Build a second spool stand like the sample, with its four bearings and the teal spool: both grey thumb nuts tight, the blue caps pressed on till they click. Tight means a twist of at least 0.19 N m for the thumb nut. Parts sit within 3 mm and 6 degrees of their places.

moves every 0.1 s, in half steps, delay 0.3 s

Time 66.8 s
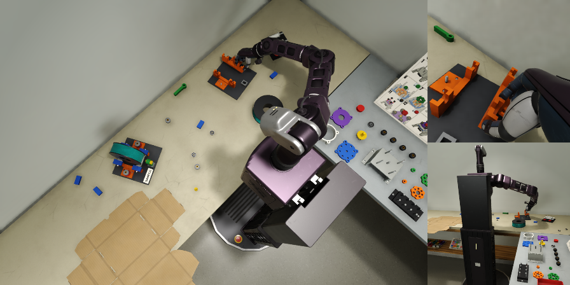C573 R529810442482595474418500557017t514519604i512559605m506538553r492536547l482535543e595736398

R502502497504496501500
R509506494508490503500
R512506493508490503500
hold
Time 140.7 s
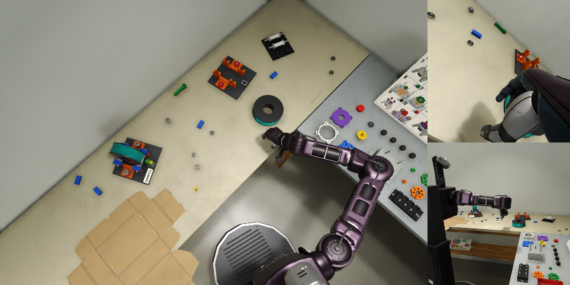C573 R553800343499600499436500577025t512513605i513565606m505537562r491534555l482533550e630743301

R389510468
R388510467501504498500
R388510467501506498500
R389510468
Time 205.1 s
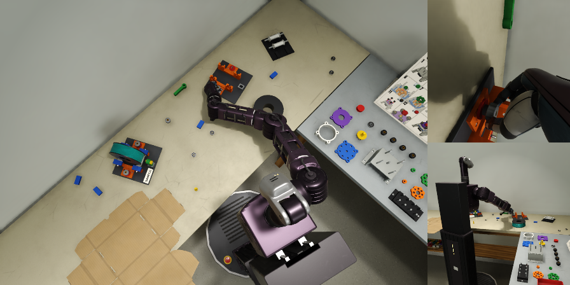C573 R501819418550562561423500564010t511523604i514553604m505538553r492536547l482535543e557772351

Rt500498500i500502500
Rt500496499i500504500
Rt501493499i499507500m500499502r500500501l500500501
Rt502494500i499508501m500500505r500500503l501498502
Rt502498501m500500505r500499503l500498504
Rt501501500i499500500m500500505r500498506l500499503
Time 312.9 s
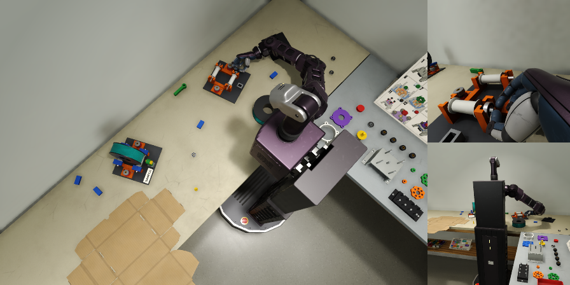C573 R525818440459551424409489541000t515530589i516545590m506536562r492534555l482533550e602777416

R497500491i499502502
hold
hold
R504490508t499490500i498512501
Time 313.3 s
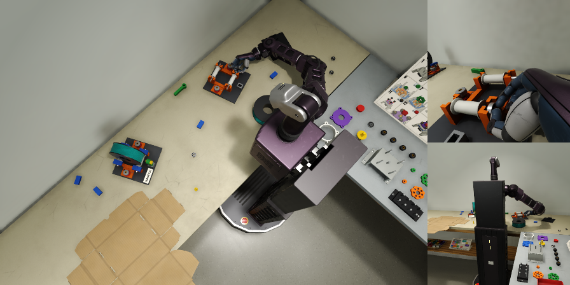C573 R524819438459551424409489541000t515531590i516547591m506536563r492534556l482533550e603777416

R512480522t499486501i498519500
R512468525
R511466517i499506499
R504474508t500497499i500499500
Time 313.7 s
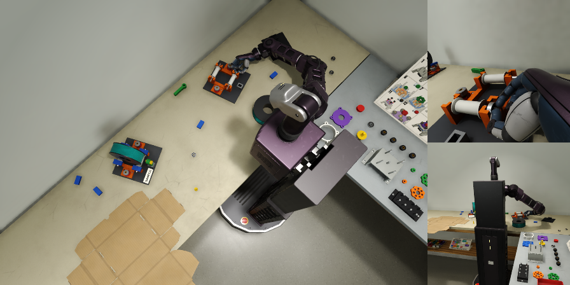C573 R524818439459551424409489541001t515529590i515549592m506536563r492534555l482533550e603777416

Rt500499499
hold
hold
R499476497
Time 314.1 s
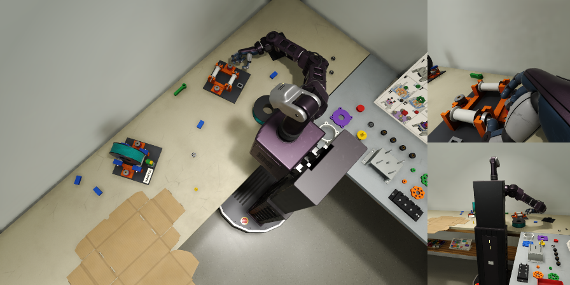C573 R526812443459551424409489541021t514517591i513564591m506536563r492534555l482533550e604774418

R499452497e521474509
R501440498e524466511
R501444498
R499466497
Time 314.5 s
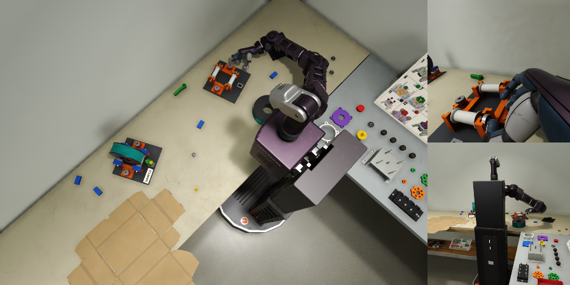C573 R526811443459551424409489541021t514516590i514563591m506536563r492534555l482533550e604773418

R498486499
hold
hold
hold
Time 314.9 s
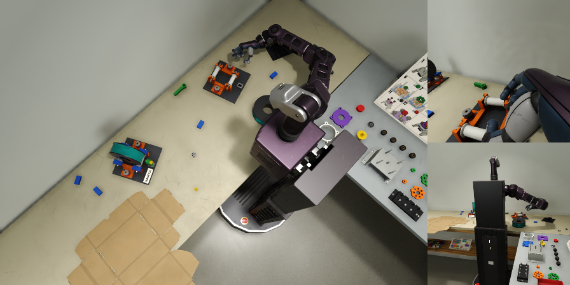C573 R526800443459551424409489541021t514516590i514563591m506536563r492534555l482533550e609768419

B499501497
B494506487
B488513472
B483520458
B478525446
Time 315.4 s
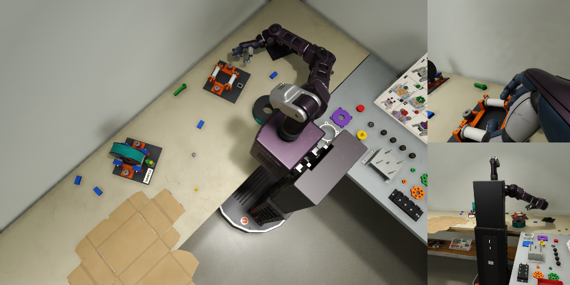C573 R527800443459551424410489541021t514516590i514563591m506536563r492534555l482533550e609768419

B474530437
B472533431
B472534427
B472534427
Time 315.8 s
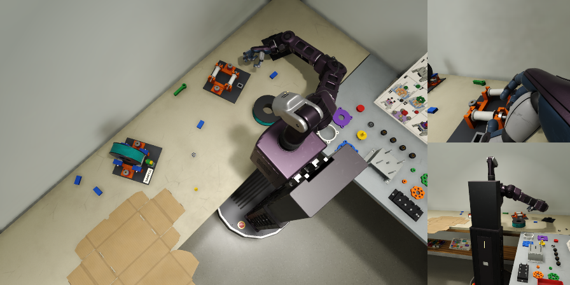C573 R538800438452551428414489549021t514516590i514563591m506536563r492534555l482533550e620768403

B472534429
B474531436
B477526444
B482520457
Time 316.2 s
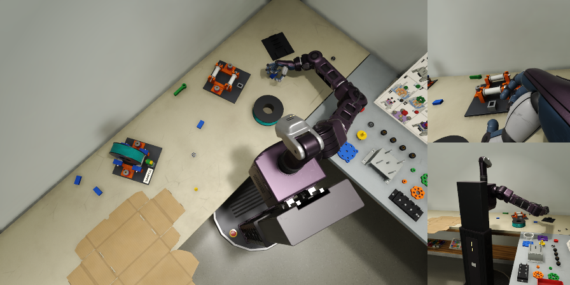C573 R565800419437551442428489568021t514516590i514563591m506536563r492534555l482533550e635768370

B488514469
B494507484
hold
hold
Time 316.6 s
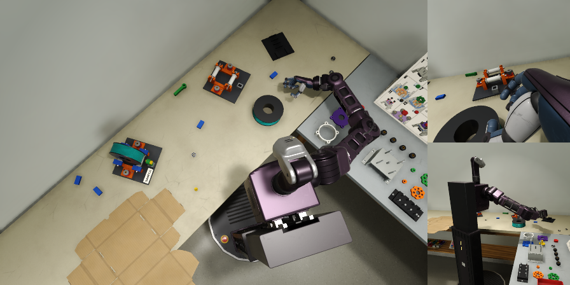C573 R580800402428551453441488580021t514516590i514563591m506536563r492534555l482533550e641768342

hold
hold
hold
hold
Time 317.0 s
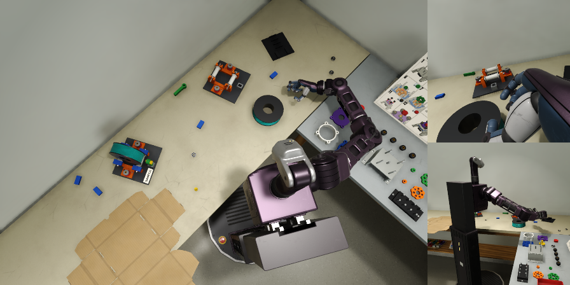C573 R583800399426551455443489581021t514516590i514563591m506536563r492534555l482533550e642768338

hold
R506500502501506491500
R516500505502514482500
R522500507501520477500
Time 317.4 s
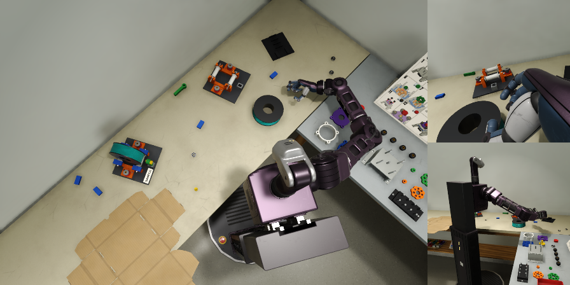C573 R583800399427551455443489581021t514516590i514563591m506536563r492534555l482533550e642768338

R524502511502524472500
R526504512501524469500
R526502512501524469500
R524502511503524471500
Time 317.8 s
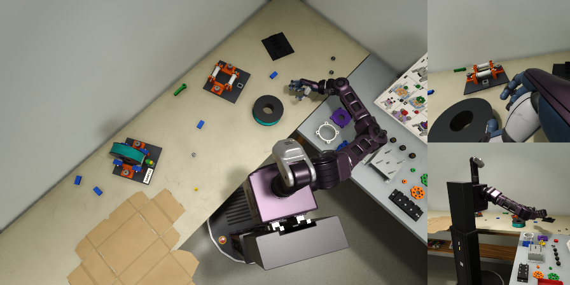C573 R586801401429559462449494586021t514516590i514563591m506536563r492534555l482533550e645764336

R524502511503524471500
R524502511503524471500
R526502512503526471500
R524502514503526471500
